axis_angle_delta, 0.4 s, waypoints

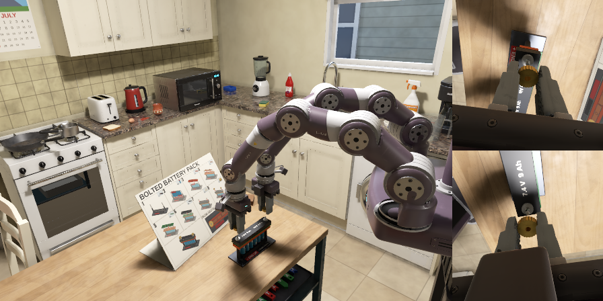R 492 35 145, -1 -1 -100, 95 -31 0, 25. L 540 181 147, 0 0 -100, 95 -31 0, 25. Base. Camera 120 986 831, 44 -80 -40, -88 -46 -5

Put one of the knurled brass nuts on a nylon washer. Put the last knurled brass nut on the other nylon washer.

right position: 0.0 0.2 -2.0; gripper: 2.0
left position: 0.0 0.0 -2.1; rotation: -0.83 -0.56 0.02 0.1; gripper: 2.0
base: 0.0 0.0 0.0
